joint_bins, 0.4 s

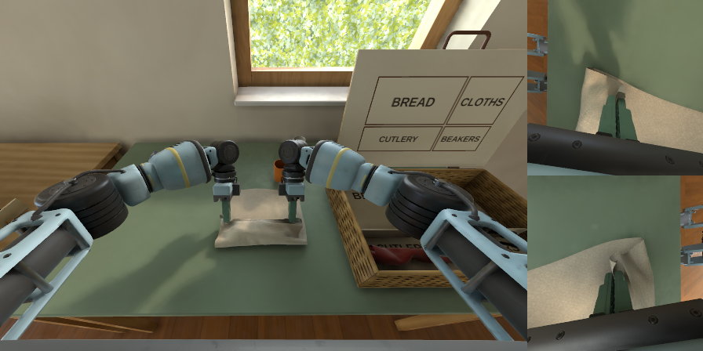R joints 99 12 -86 60 100 -105 -41, 493 -90 40, -54 0 -84, -84 -1 54, 2. L joints 100 17 -87 63 101 -104 -41, 493 118 38, -53 0 -85, 85 2 -53, 2. Torso joints 419. Base. Head 0 45. Camera 189 0 529, 71 0 -70, 0 -100 0

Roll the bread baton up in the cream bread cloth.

127 127 128 126 126 130 127 12 127 127 127 128 125 130 127 12 128 128 128 128 128 128
